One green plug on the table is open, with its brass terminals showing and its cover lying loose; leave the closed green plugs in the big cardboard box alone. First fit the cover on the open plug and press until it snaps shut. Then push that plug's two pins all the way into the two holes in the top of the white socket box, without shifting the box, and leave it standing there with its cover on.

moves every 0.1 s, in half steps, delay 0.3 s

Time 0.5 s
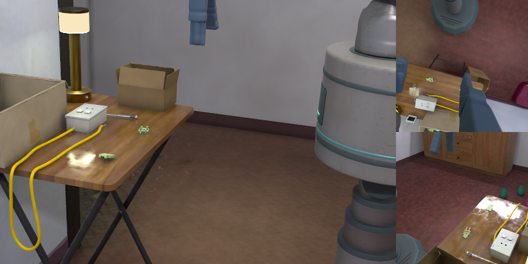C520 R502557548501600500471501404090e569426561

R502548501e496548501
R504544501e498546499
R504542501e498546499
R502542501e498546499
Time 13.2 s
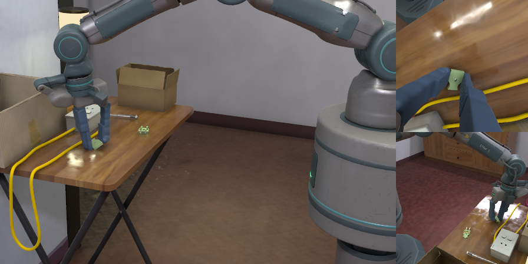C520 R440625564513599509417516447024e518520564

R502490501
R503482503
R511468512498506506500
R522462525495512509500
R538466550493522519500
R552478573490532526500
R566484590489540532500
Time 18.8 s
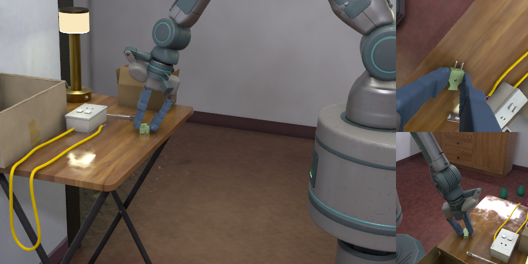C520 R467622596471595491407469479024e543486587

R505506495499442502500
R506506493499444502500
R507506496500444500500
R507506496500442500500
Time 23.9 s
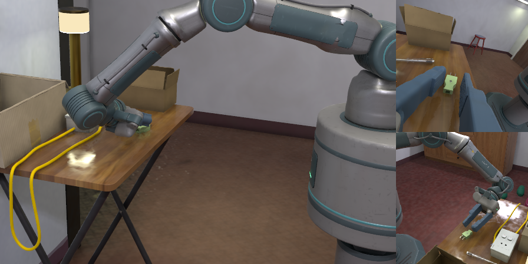C520 R472615594548535581586502449032e515534554

hold
R503500503
hold
R503498503
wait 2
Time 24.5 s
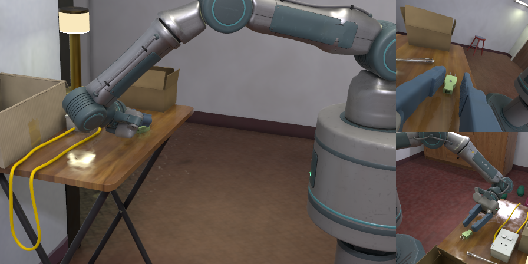C520 R472616594548534581586502449032e515534553

hold
R504504509
R505512518
R509520526
R509522527
R509516521
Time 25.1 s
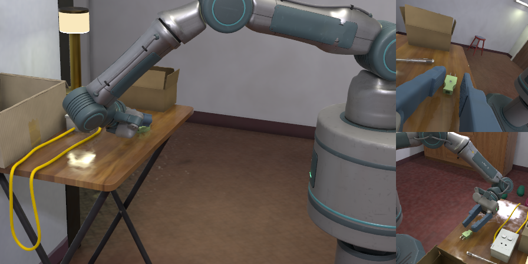C520 R472616595548535581586502449032e515534554

R507508512
R505502505
hold
hold
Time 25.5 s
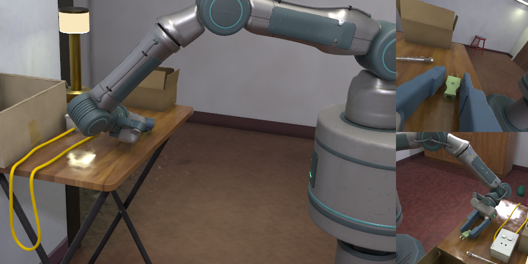C520 R474620599548534581586502449032e515536556

R500496500500500500495
hold
R502498501
hold
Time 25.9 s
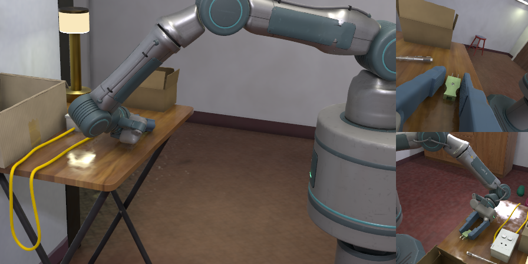C520 R474621600548534581586502449032e515536557

R504498501500500500494
hold
hold
hold
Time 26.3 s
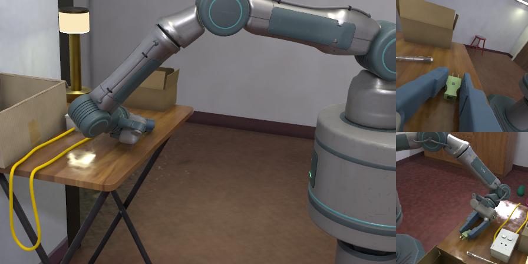C520 R474621600548534581586502449026e514536557

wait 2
R499486502495500503500
R497474503488500505500
R486458506470500510500
R474450509454498514500
R454442514440498520500
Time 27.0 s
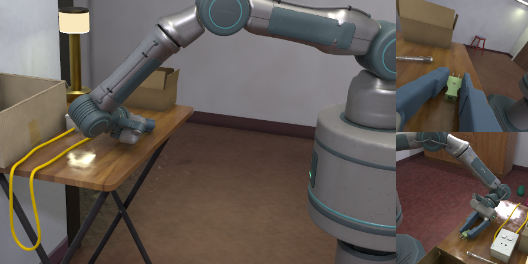C520 R474621600548535581586501449026e515535557

R444446515433496524500
R437454517430496526500
R437464517432494526500
R436476519434492529500
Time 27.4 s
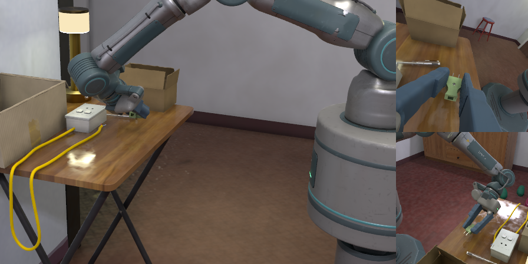C520 R468612601543560568586495450026e519518563

R436484521433490531500
R438492522432490533500
R438496522432490535500
R440500520436492536500
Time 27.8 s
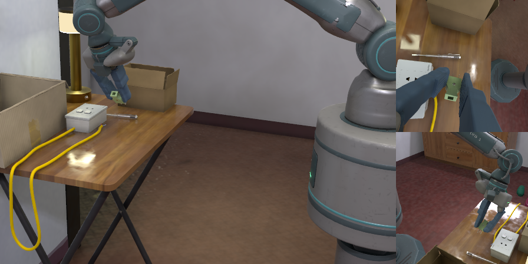C520 R455605605527591532590488457026e525507577

R445500518443492534500
R459502513457494525500
R475502507472496519500
R489502501485498510500
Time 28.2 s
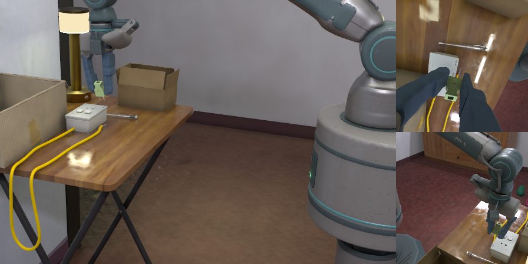C520 R442603609504599488595493468026e527508593

hold
hold
hold
hold
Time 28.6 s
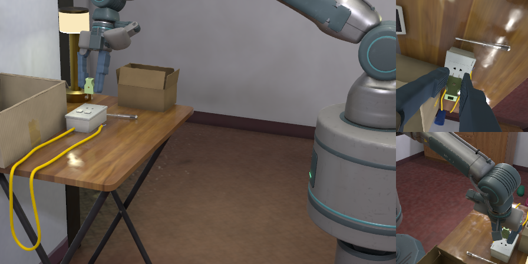C520 R436604611491594466596499472026e527513601

hold
hold
R503498497
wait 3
R502506499498502499500
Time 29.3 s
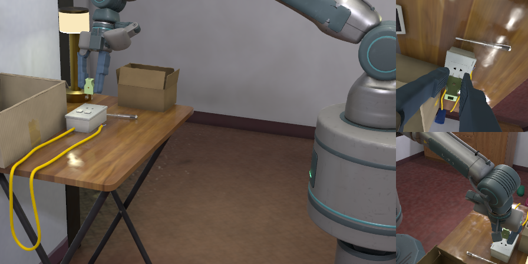C520 R436604611491594466596499472026e527513602

R502512501499502498500
R501518502499502498500
R502516501
R503514497
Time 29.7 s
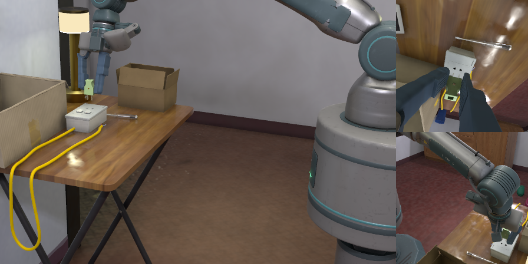C520 R436605611491593465596499472026e527513602

R502508494
R500504494
R501502496
R501502496
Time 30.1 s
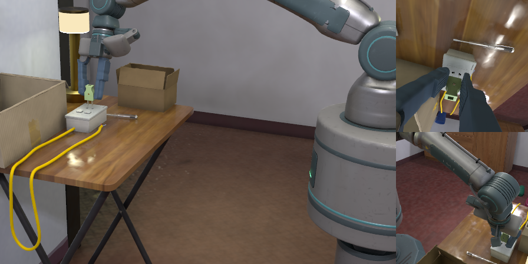C520 R436609611492593465596498471026e526516602

hold
hold
R504498499
R502498499
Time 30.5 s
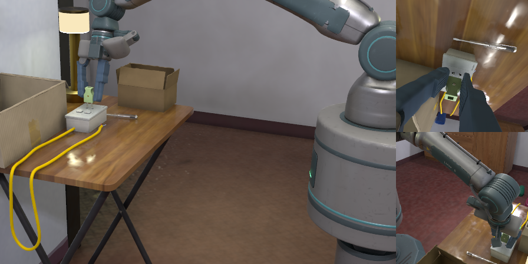C520 R435610610492593465596498471026e525516602

hold
hold
R502498499
hold
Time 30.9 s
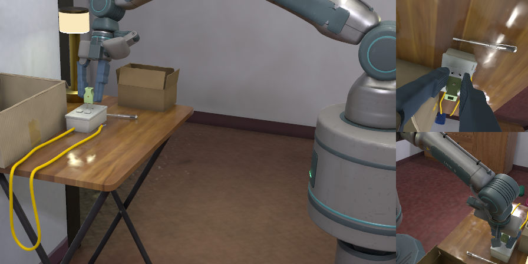C520 R435610610492593465596498471026e525516602

hold
R502500501
hold
hold
R502498499
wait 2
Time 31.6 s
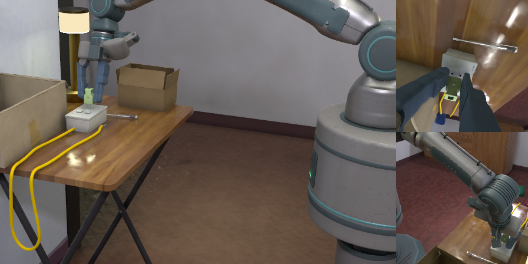C520 R435611610492593465596498471026e525517602

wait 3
R502496501
hold
R502496501
hold
hold
R502500499
R502504499
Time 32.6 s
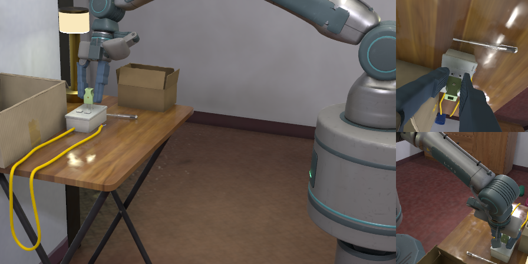C520 R435611610492593465596498471026e525517602

R502506499
R501506498
hold
hold
hold
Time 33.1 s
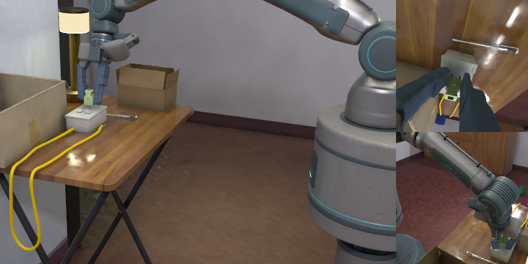C520 R435612610492593465596498471026e525517602

R502500499
R502502499500500500510
R502502499500500500507
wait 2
R502496501
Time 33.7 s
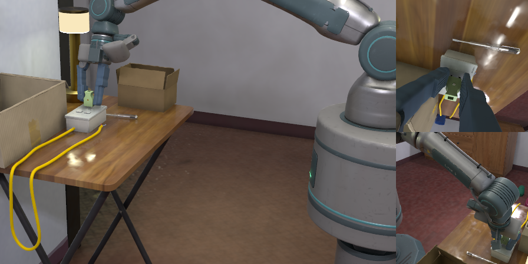C520 R435612610492593465596498471026e525518602

hold
hold
hold
hold
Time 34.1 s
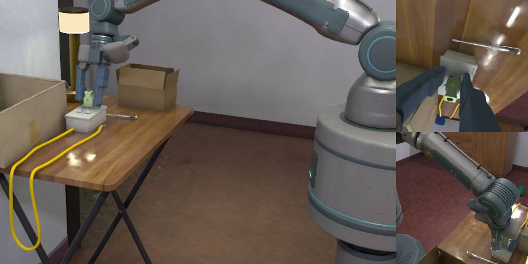C520 R435613610492593465596498471033e525518602

hold
R504494499
R506486502
R508468509
R508452515502500501500
R506442516506500500500
R500446508516498496500
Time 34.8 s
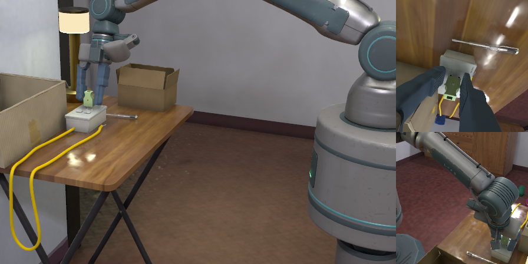C520 R436611610492593465596497471033e525517602

R488460490529498492500
R480478476540496491500
R479490471538496492500
R483496479529498494467
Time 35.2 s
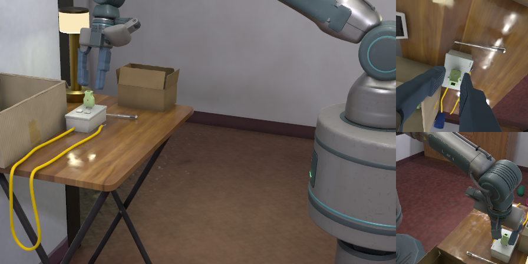C520 R436601613494596472596498472033e527513601

R493498490516500496500
hold
hold
hold
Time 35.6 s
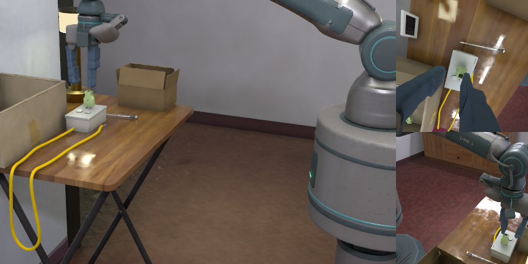C520 R432600608499600495596499473033e523514591

hold
hold
hold
hold
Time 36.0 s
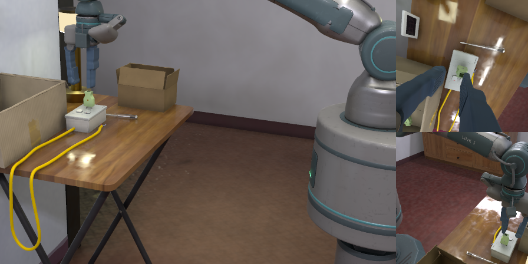C520 R432600608500600496596499473030e523514590

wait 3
R497500495
R495504490502498501500
R490510485
R490512485500498500500
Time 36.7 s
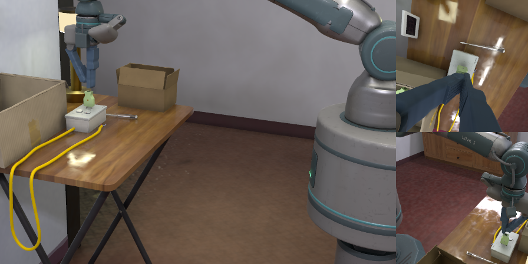C520 R432600608500600496596499473000e523514590

R493516490
R501518496
R506520500
R508528502
